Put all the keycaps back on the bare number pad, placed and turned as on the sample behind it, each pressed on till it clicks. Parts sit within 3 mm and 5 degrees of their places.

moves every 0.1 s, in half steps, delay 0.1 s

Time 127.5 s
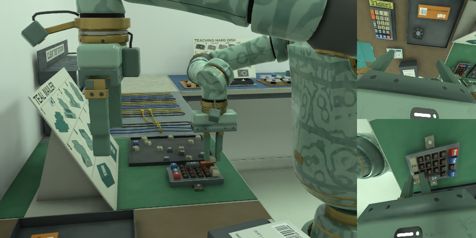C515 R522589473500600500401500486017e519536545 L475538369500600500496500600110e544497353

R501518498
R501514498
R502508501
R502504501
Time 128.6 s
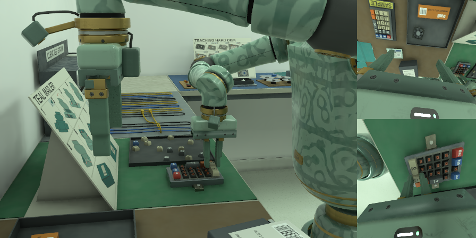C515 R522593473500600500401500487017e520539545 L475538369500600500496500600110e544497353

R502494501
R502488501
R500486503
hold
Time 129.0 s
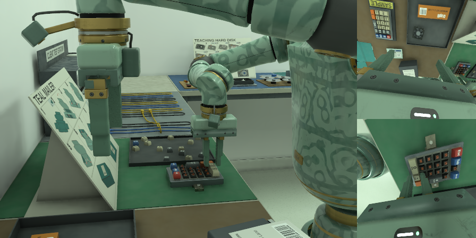C515 R522592473500600500401500487020e520538545 L475538369500600500496500600110e544497353

hold
hold
R500498500500500500479
hold
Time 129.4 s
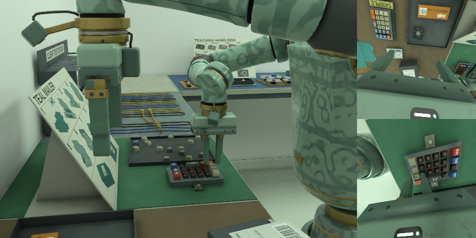C515 R522591473500600500401500487020e519538545 L475538369500600500496500600110e544497353

hold
hold
R503504500
R503510500
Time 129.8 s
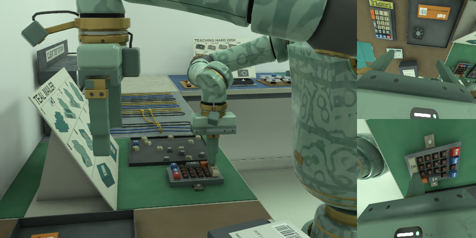C515 R521591473500600500401500487000e519538545 L475538369500600500496500600110e544497353

R500512500500498500500
R500510500500494500500
R500516500500492500500
R500522500
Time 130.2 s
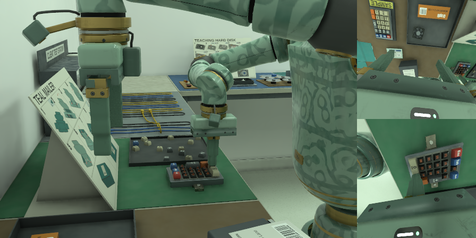C515 R522592473500600500401500484000e520539545 L475538369500600500496500600110e544497353

R500524500
hold
R500518500
R500506500
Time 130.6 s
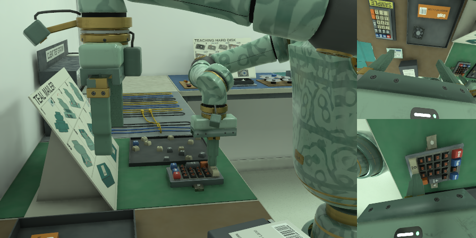C515 R522592473500600500401500483000e520539545 L475538369500600500496500600110e544497353

R500494500
R500480500
R502476501
R502484501
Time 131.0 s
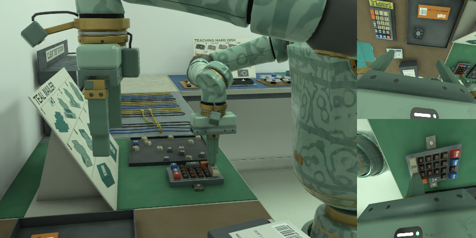C515 R521590473501600500402501483000e519537545 L475538369500600500496500600110e544497353

hold
hold
hold
R497488513500500500525
R488478532e505490531
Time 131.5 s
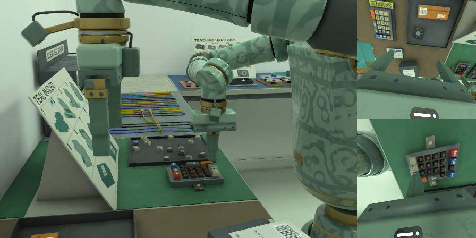C515 R521588473500600500402500483000e519536545 L475538369500600500496500600110e544497353

R473476561e512490559
R463484587e524492582
R454492606500502500500e536494596
R450500614e547500598
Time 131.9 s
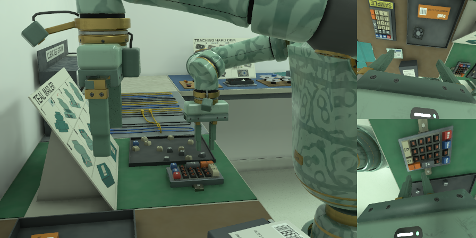C515 R517585482500600499402500483025e522534557 L475538369500600500496500600110e544497353

R454510609502502501500e551504585
R459516597502504501500e547506568
R467522580e540510551
R473524561e533512535
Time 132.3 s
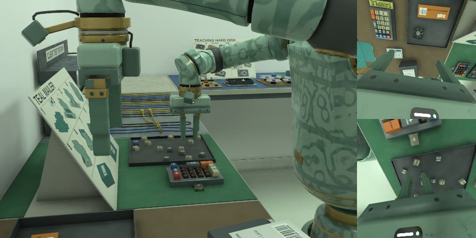C515 R507586508500600499401500485025e532534575 L475538369500600500496500600110e544497353

R481522542
R490520523502502501500
R496516510
R497510503
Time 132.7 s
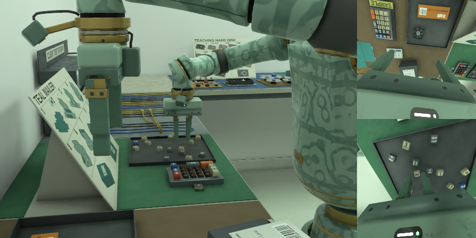C515 R503591517500600499401500486025e537537581 L475538369500600500496500600110e544497353

R500504500500500500500
R503502500
hold
hold
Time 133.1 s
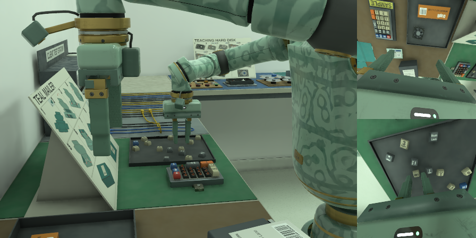C515 R502593518500600500401500486025e538537581 L475538369500600500496500600110e544497353

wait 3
R500508500500498500500
R501516498500496500500
R501522498
R500522500
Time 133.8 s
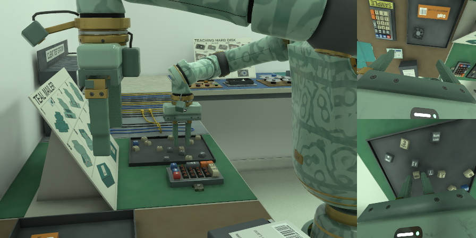C515 R502595518500600500401500484025e538538580 L475538369500600500496500600110e544497353

R500518500
R500512500
hold
hold
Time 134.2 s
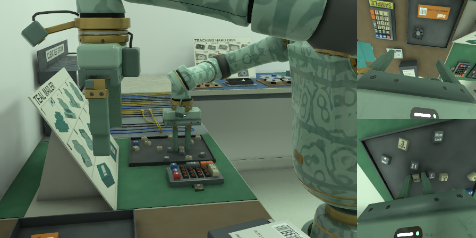C515 R502599518500600500401500484025e539541580 L475538369500600500496500600110e544497353

hold
R500500500500500500488
hold
hold
hold
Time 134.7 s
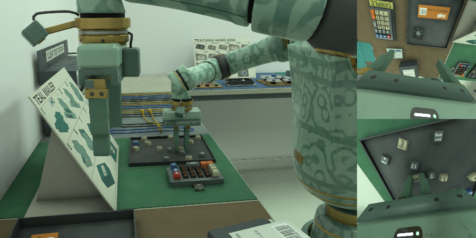C515 R502599518500600500401500484017e539541580 L475538369500600500496500600110e544497353

R503492497
R504476493500498500500
R505464483500488500500
R504462471500472500500
R505466461500450500500
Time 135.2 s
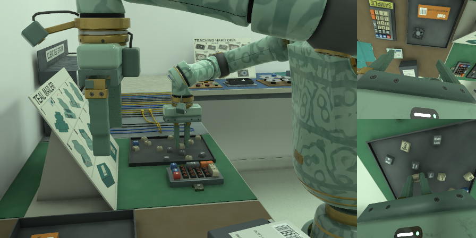C515 R502595517500600500402500483017e537539579 L475538369500600500496500600110e544497353

R507472456500426500500
R507476453502410501500
R507480453502404501500e476512460
R508482451500402500500e479516457
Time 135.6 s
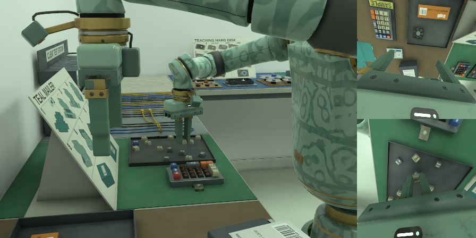C515 R503588507500600500423500436017e532538573 L475538369500600500496500600110e544497353

R508486451501402498500e480516456
R507488450502402501500e480516453
R507490450502402501500e484518451
R508492448500402500500e486520450
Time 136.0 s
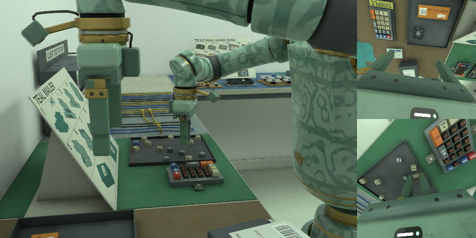C515 R504585498501600500476500403017e527541564 L475538369500600500496500600110e544497353

R508494448500400500500e490522448
R508498448500400500500e491524447
R507496447502400501500e495524445
R508498448502402501500
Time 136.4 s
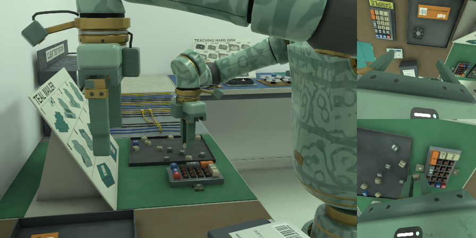C515 R506584487501600500547500412017e525545553 L475538369500600500496500600110e544497353

R508502448500400500500e495514448
R507506450500404500500e496512454
R507510450499412502500e497508455
R506512457500430500500e502514459
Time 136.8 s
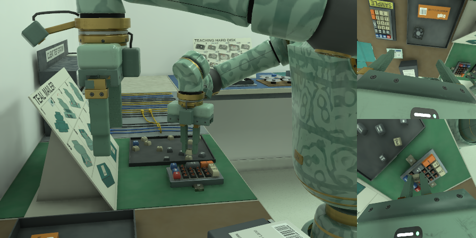C515 R507585474500600501597500475017e524549541 L475538369500600500496500600110e544497353

R507512468500452500500
R504512480500472500500
R501510490
R501506496
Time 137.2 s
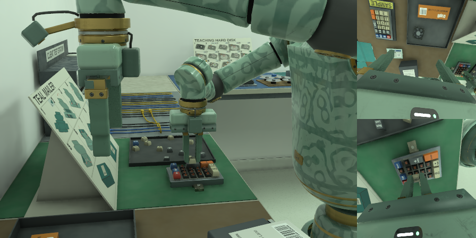C515 R508587467500600500599499513017e524552534 L475538369500600500496500600110e544497353

R501504498
hold
R502500501
hold
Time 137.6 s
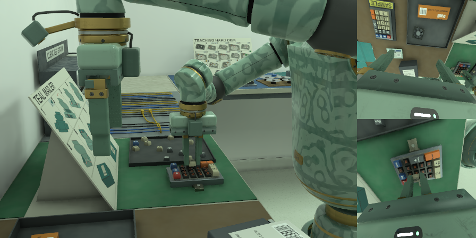C515 R508589467500600500599500514017e525553533 L475538369500600500496500600110e544497353

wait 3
R500508503
R502516504500498500500
R500518503
R500514500
